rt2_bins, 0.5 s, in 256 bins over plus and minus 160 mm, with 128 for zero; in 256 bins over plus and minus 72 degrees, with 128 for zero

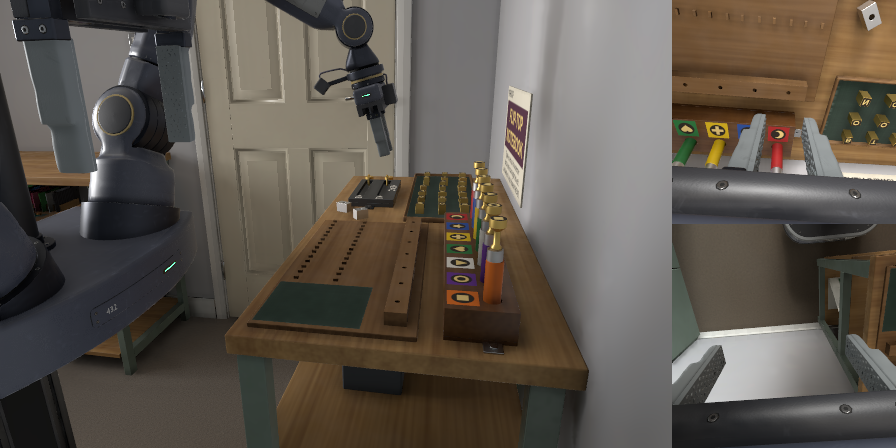R 376 -252 1091, 0 0 -100, 0 100 0, 110. L 479 366 982, 25 2 -97, -1 100 2, 32. Base. Camera 589 -552 1136, -21 92 -32, 98 21 -3

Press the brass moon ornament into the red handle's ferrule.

0 128 128 128 128 128 128 0 121 128 128 128 128 128 180 128 128 128
